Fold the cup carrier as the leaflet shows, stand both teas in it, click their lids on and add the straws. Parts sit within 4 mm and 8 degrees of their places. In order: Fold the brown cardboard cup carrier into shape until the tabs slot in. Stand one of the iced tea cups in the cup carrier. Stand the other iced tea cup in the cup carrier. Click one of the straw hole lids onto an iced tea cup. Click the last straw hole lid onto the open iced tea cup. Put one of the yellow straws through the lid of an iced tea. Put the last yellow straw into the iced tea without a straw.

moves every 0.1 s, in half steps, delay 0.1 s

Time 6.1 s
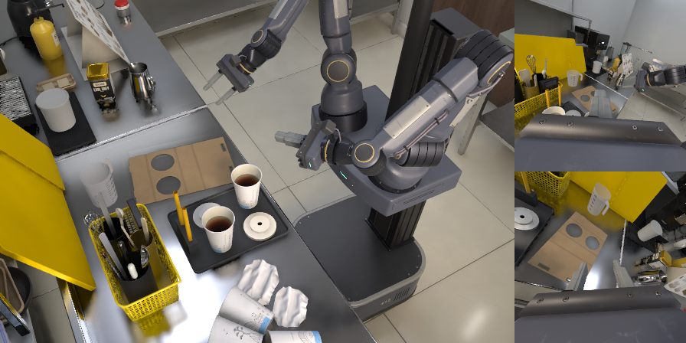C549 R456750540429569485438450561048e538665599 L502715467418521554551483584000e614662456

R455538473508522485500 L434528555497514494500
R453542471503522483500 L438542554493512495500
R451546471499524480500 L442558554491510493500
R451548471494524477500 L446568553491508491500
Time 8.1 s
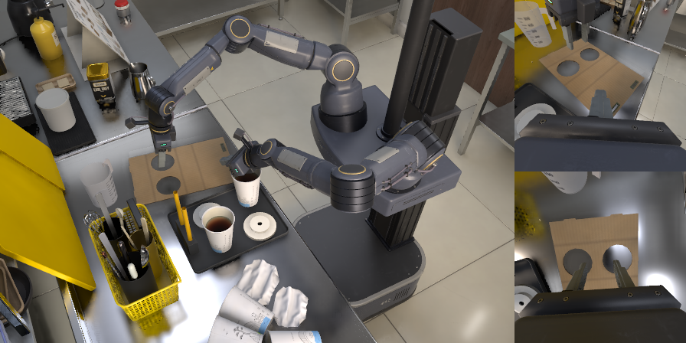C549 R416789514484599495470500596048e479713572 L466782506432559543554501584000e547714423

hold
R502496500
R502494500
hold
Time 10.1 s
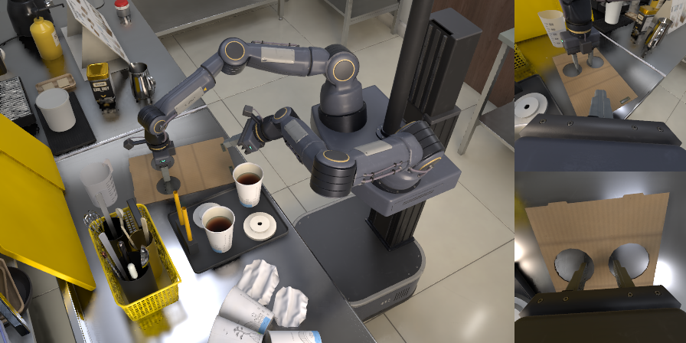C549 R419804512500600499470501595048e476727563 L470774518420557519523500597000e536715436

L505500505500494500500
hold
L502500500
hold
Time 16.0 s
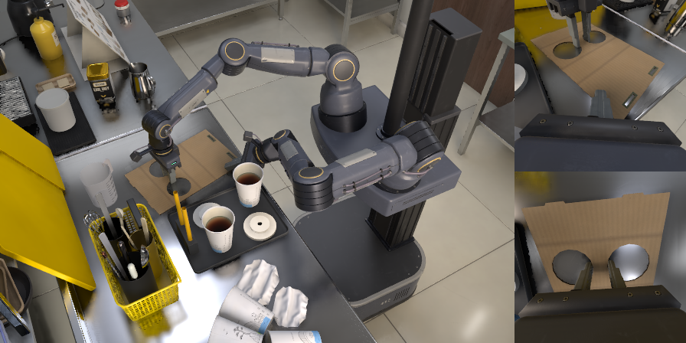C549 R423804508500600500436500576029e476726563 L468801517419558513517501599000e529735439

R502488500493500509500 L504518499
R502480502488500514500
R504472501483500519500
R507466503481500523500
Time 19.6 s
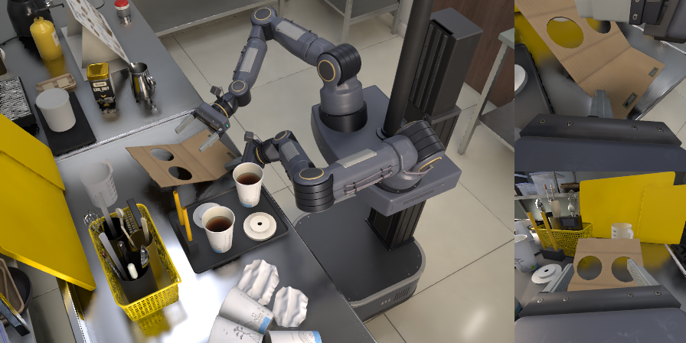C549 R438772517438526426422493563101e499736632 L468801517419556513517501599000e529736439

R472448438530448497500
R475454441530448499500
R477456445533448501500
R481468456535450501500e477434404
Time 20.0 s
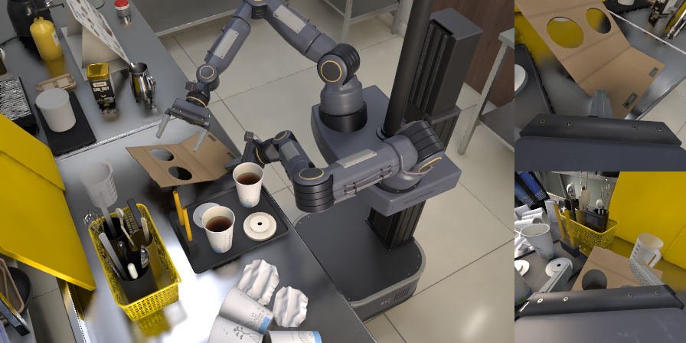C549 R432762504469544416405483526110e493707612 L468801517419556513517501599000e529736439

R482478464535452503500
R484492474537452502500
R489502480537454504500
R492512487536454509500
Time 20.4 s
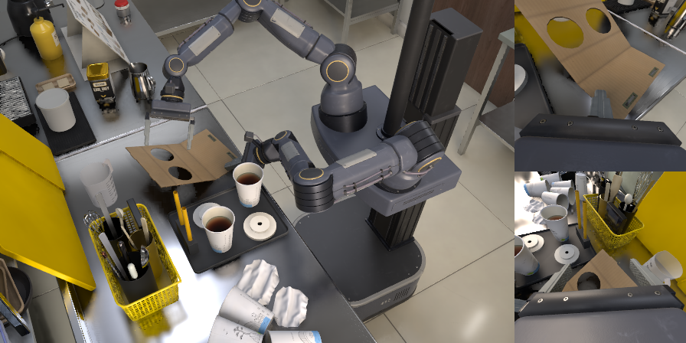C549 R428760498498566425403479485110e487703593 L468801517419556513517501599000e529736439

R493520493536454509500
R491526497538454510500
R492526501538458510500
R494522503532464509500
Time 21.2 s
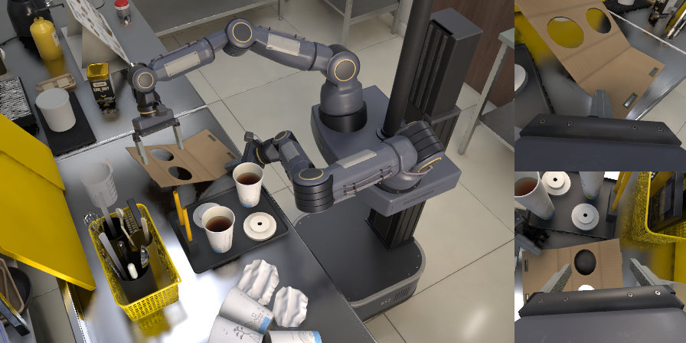C549 R425767498518590460424486436110e480712564 L468801517419556513517501599000e529736439

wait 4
R502500500
hold
hold
R502502500
R500514500
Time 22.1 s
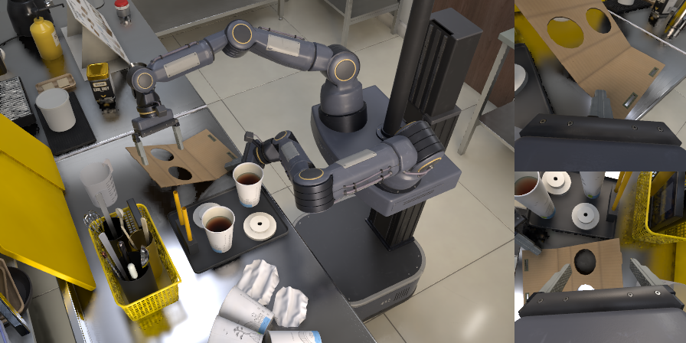C549 R425767497518590460424486436110e480712564 L468801517419556513517501599000e529736439

R494532499
R489556496500502500500
R487572494
R491576495
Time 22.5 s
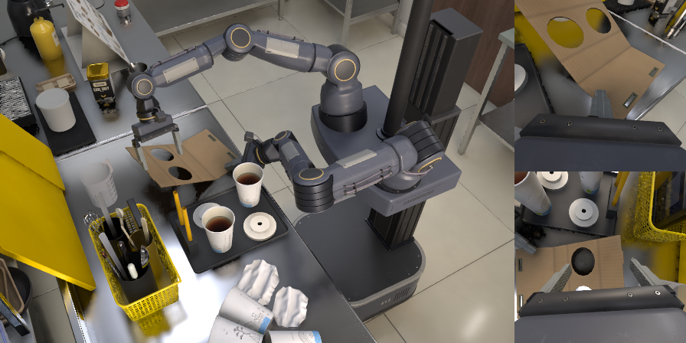C549 R423777497518590460424486437110e478718562 L468801517419556513517501599000e529736439

R498562500
R507534505
R512502510
R516476514e505478532
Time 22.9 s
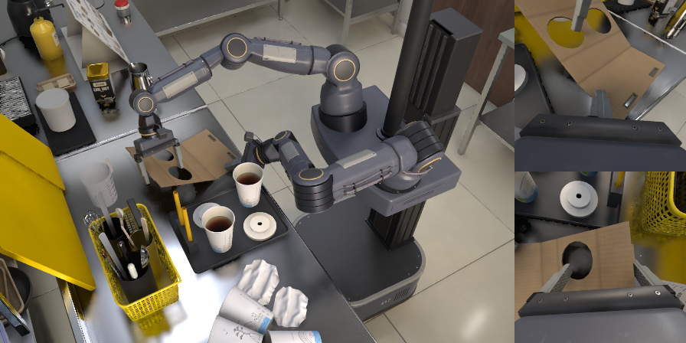C549 R423787497518590459424486437110e478720564 L468801517419556513517501599000e529736439

R521460517
R525454520500500500500
R527452520
R527454520
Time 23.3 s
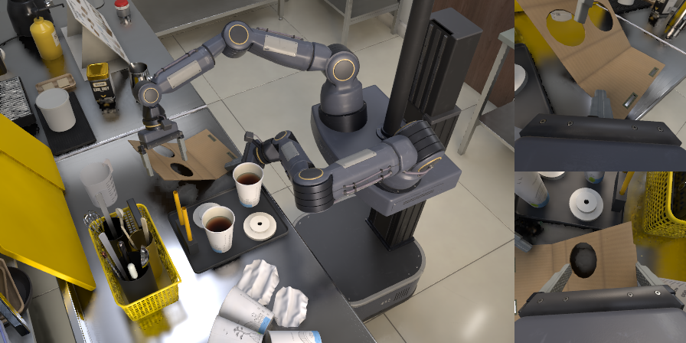C549 R428779501517590459424486437110e480712572 L468801517419556513517501599000e529736439

R528454522
R528458524
R530458526500500500496
R534462525
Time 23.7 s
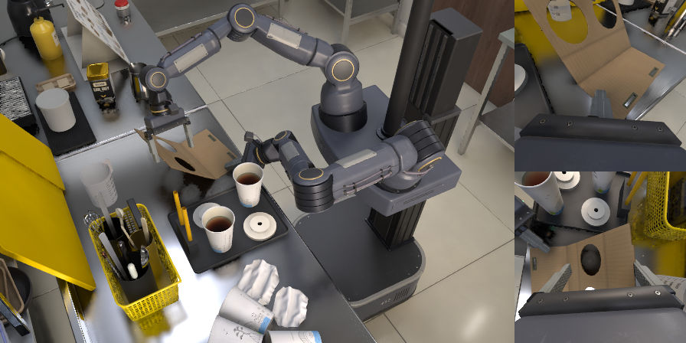C549 R433770506517590459424486437110e484703579 L468801517419557513517501599000e529736439

R535464527500500500473
R537466527
R537468531500500498460
R539476530500500500460
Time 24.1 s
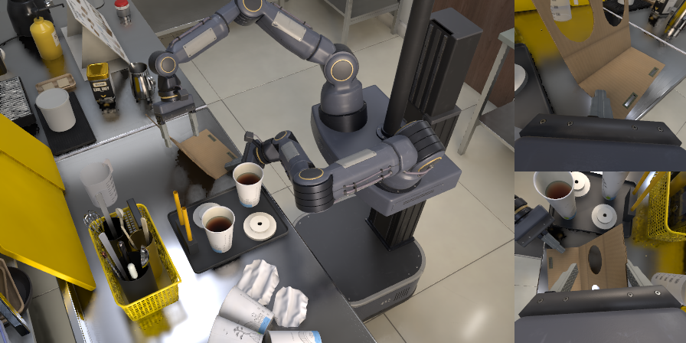C549 R441762511517590459424486437077e490694586 L468801517419556513517501599000e529736439

R542484534500500500460e528476538
R542494534500500498465
R538504533500500498471
R530506524
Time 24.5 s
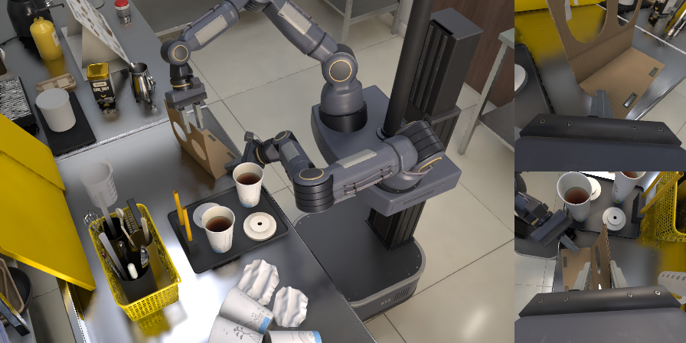C549 R449760518517590459423486437019e497689594 L468801517419556513517501599000e529736439

R520506513
R509502505
hold
hold
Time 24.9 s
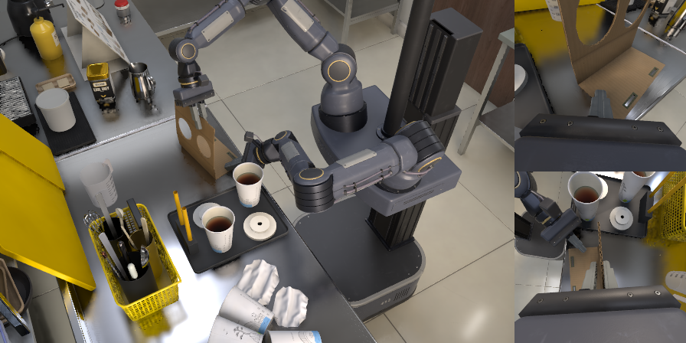C549 R452761521517589459423486437012e499688596 L468801517419557513517501599000e529736439

R502500500500500502488
hold
hold
hold
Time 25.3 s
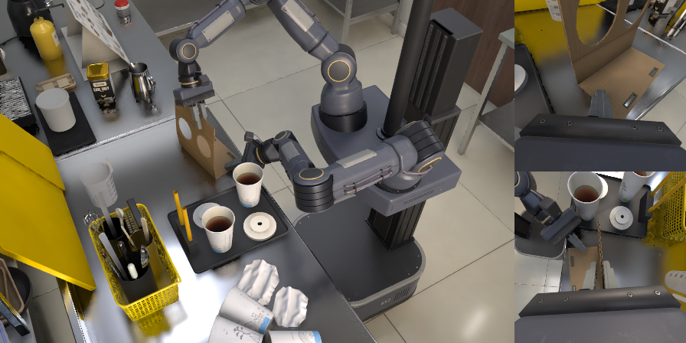C549 R452761521517590459424485437012e499688596 L468801517419557513517501599000e529736439

hold
hold
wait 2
R505500503496500503500
R509500507493500509500
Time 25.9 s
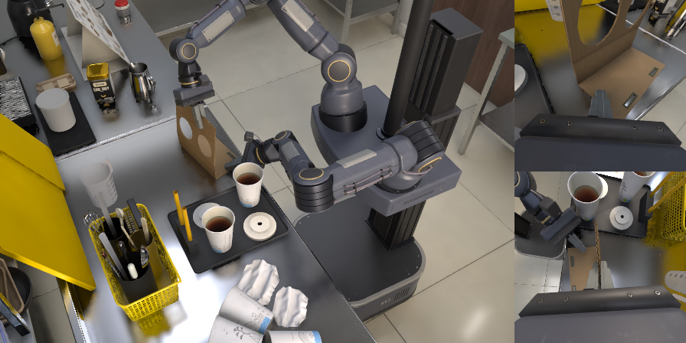C549 R452761521516590459424485437002e499687596 L468801517419556513517501599000e529736439

R516502514488500516500
R521506517483500521500
R523508519479498523500
R523512519478498526500
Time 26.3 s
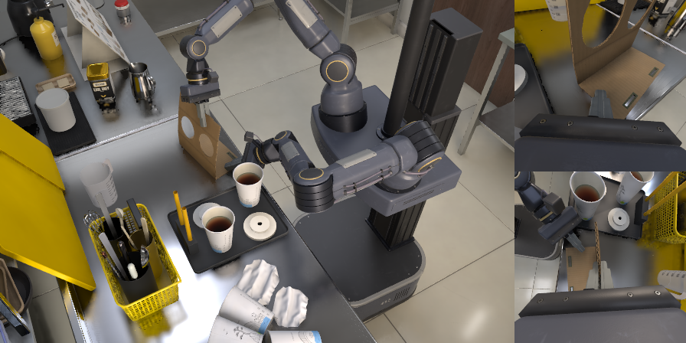C549 R456762524505586450427469439002e508683604 L468801517419557513517501599000e529736439

R523514517478498526500
R521518517477500524500
R519522515479500523500
R518526513480498525500e516534560
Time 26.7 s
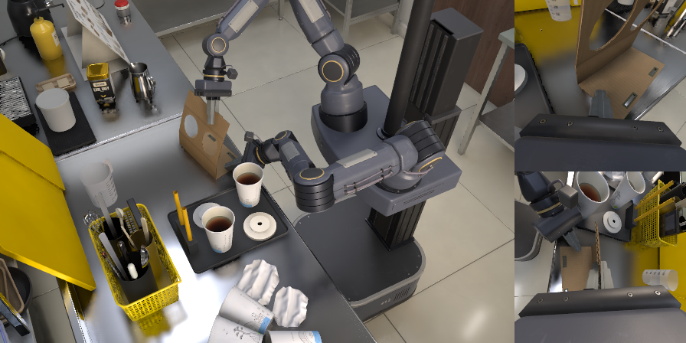C549 R460763528489576436435446446002e517682614 L468801517419557513517501599000e529736439

R514530510479498523500e507550568
R511532508479498523500
R511530506477498524500
R511528506477498524500
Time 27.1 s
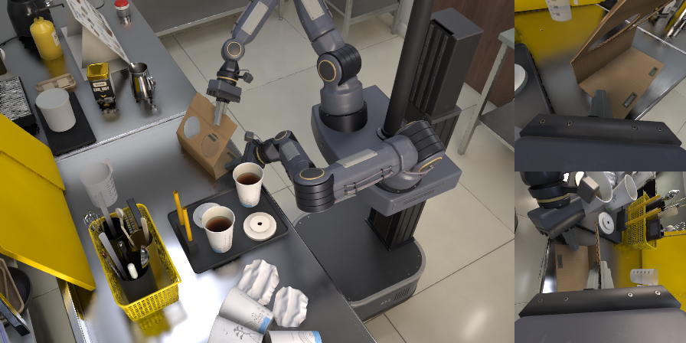C549 R464769530476563426447428456002e519694629 L468801517419556513517501599000e529736439

R509530505478498526500
R507532503477498524500
R502534500479498523500
R497536494479498523500
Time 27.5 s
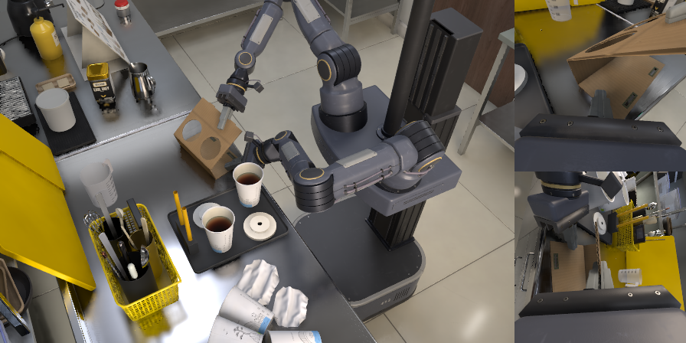C549 R465775532466544417462413469002e520720644 L468801517419557513517501599000e529736439

R490538489481498521500
R486532486485498519500
R481502481
R476472477498498500500
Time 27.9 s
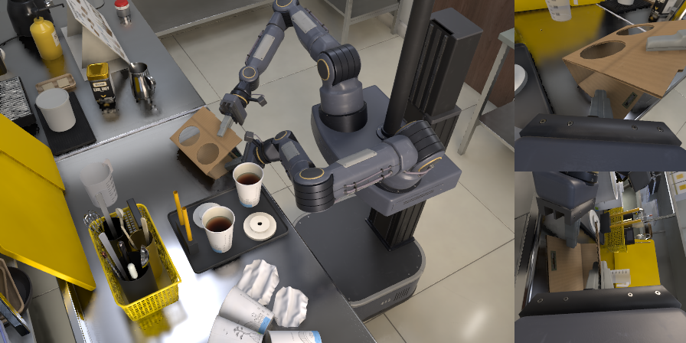C549 R463782530460528413476405480002e520743647 L468801517419557513517501599000e529736439

R472458474502498498500
R469458470
R464462467
R460466464495500505500
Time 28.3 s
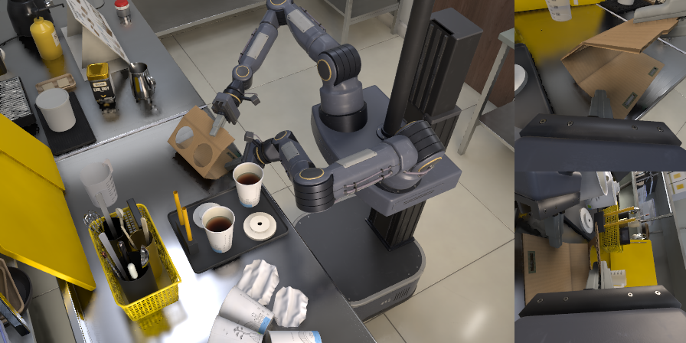C549 R457774525461530413474406479002e512732642 L468801517419557513517501599000e529736439

R458474462491500509500
R458482462490500512500
R456490462490500512500
R455496460490500512500
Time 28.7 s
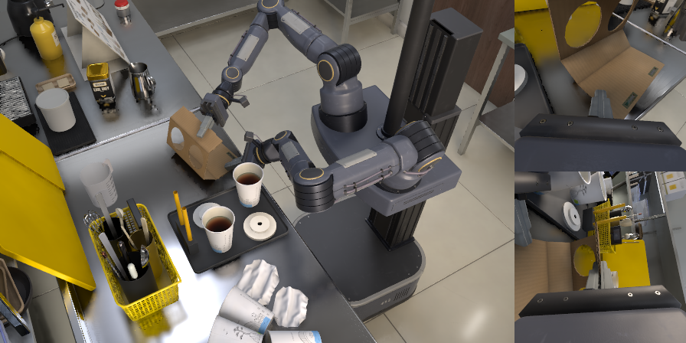C549 R447769517460524412480404483002e504738636 L468801517419557513517501599000e529736439

R458506462490500512500
R460512466490500512500
R469512472
R481508483498500502500
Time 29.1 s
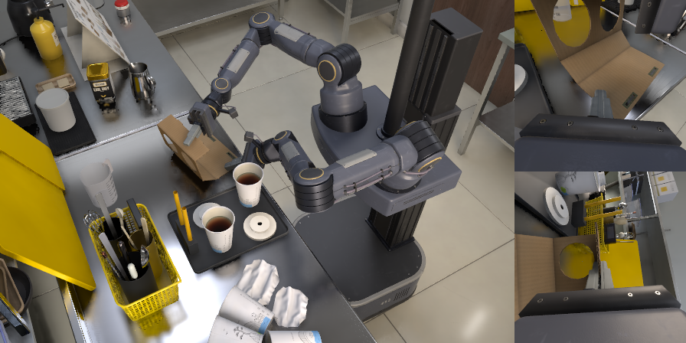C549 R438771509458515410487401489002e498751630 L468801517419557513517501599000e529736439

R497496496509500491500
R513486508519500479500
R521482515522500472500
R523482519524500472500
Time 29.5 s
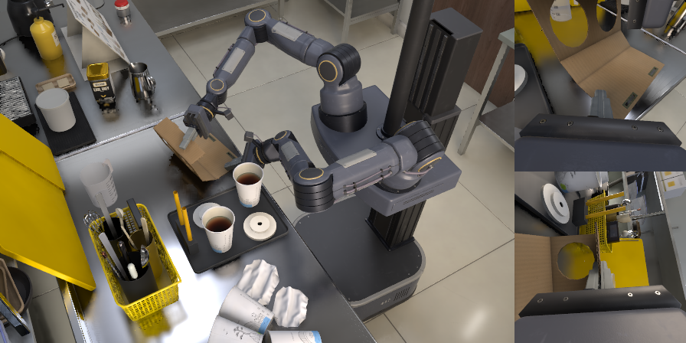C549 R438770509460528412476405481002e496729627 L468801517419557513517501599000e529736439

R528484522524498472500
R530484524522500474500
R528488522517500479500
R521492517512500486538
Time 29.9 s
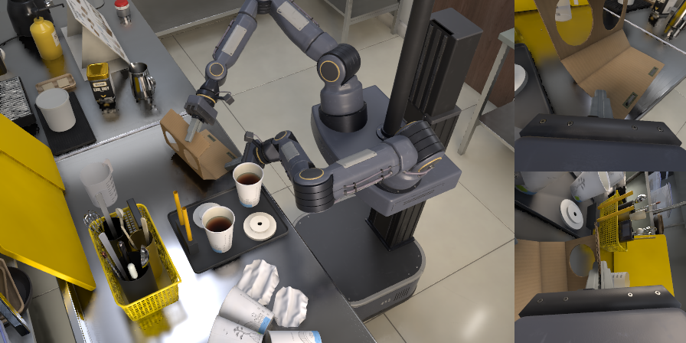C549 R444767514468549419458416466002e501703620 L468801517419557513517501599000e529736439

R511496508507500493500
hold
R502500500
hold
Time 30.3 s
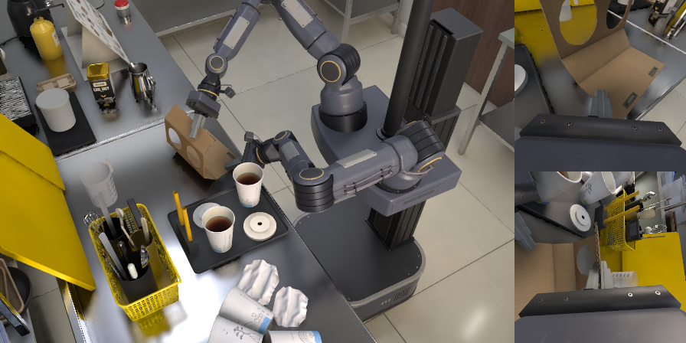C549 R445767515471554421454420462015e503700619 L468801517419557513517501599000e529736439

hold
hold
hold
R502498502500500500508
R506492509502500498500
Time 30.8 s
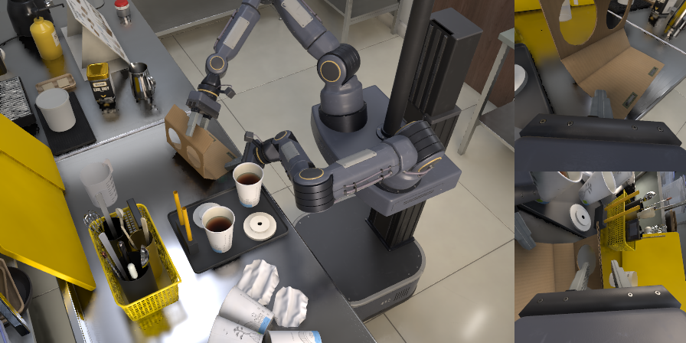C549 R445767515471554421454419462040e503700619 L468801517419557513517501599000e529736439

R511486520505500493500
R518476536510500488500
R521470541514500484500e541448491
R514472526521500477500e527444467
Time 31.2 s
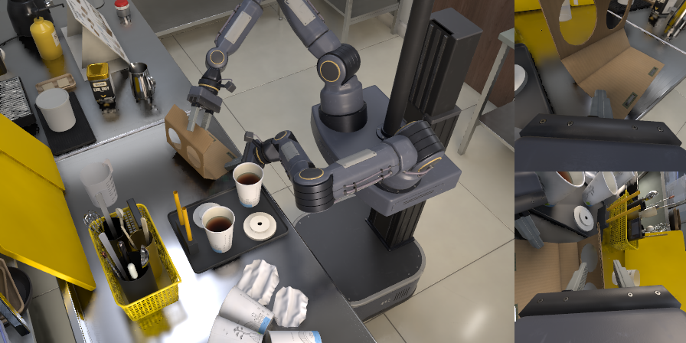C549 R448763521474560424449425458048e510691618 L468801517419557513517501599000e529736439

R509478503526498470500e507448440
R503482479529500465500e482462424
R498484464532500460500
R495486458534500460500
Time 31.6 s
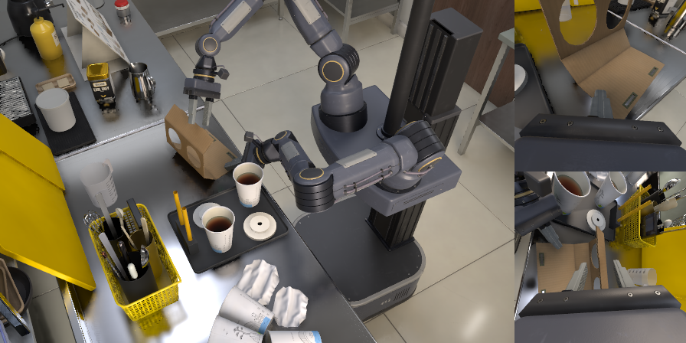C549 R449758521491577437434448446048e507683603 L468801517419557513517501599000e529736439

R497484458534500460500
R500484460533500462500
R500484462533500462500
R502488471524500472500
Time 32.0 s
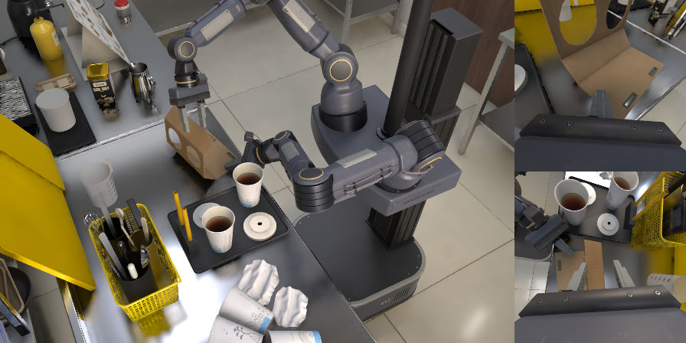C549 R448755512516589458424484437048e495688584 L468801517419556513517501599000e529736439

R503490479515500481500
R501494492509500491500
R502498498
hold
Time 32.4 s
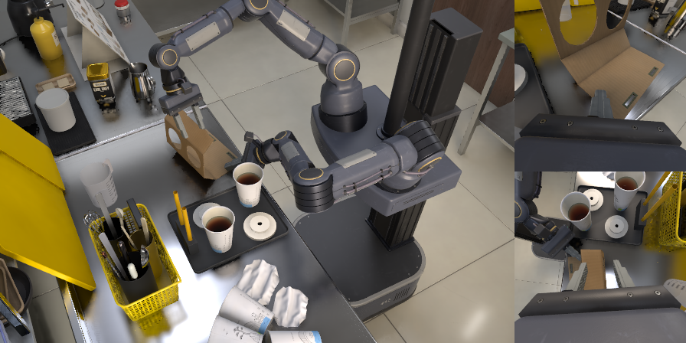C549 R448754508528591468423501436048e491691577 L468801517419556513517501599000e529736439

hold
R502510502
R504522501498500502500
R509532509
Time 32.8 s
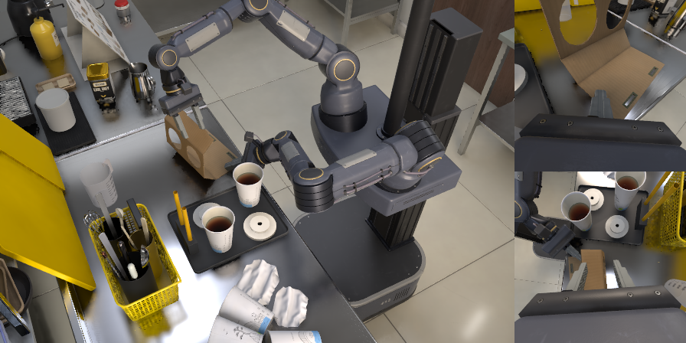C549 R448755508528591468423501436048e491691578 L468801517419556513517501599000e529736439

R519538515498498502500
R528534522
R535530527e512494535
R535528529
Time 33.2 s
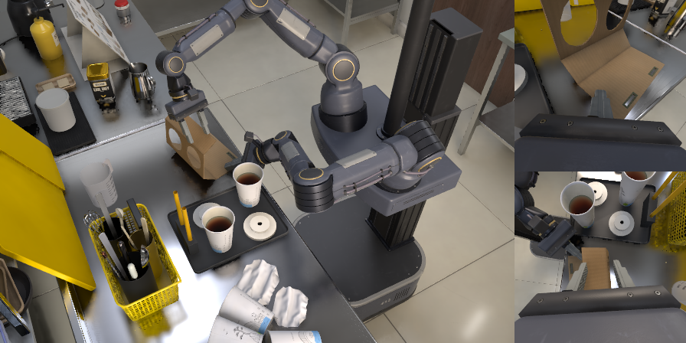C549 R453763512527591467424499435048e493690584 L468801517419556513517501599000e529736439

R535528529
R533528527
R533532527
R530536526
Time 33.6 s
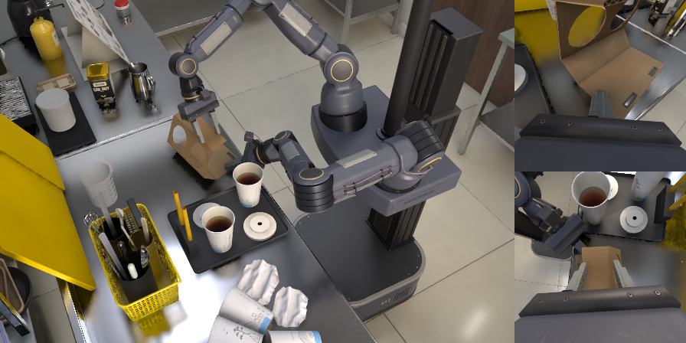C549 R460769518527591467424499436048e497688590 L468801517419557513517501599000e529736439

R528538522
R523544521
R521546517
R519548515
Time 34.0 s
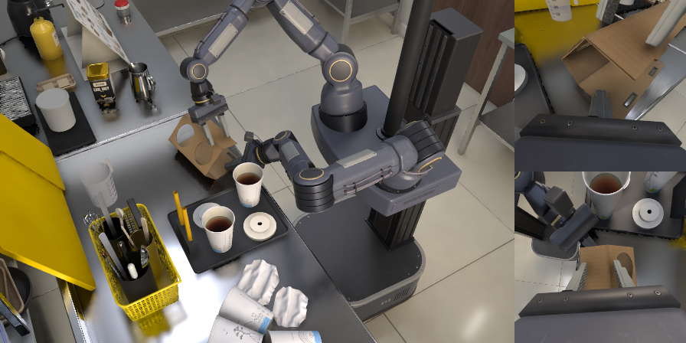C549 R465778523527591467424499435049e497688592 L468801517419557513517501599000e529736439

R518548513
R516544512
R516538512500500500484
R518522511
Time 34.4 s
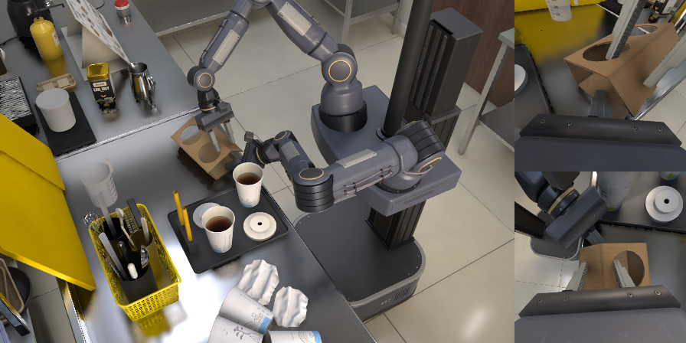C549 R469788526527591467424499435048e495691594 L468801517419557513517501599000e529736439

R518508513
R514500512
R511500508
hold
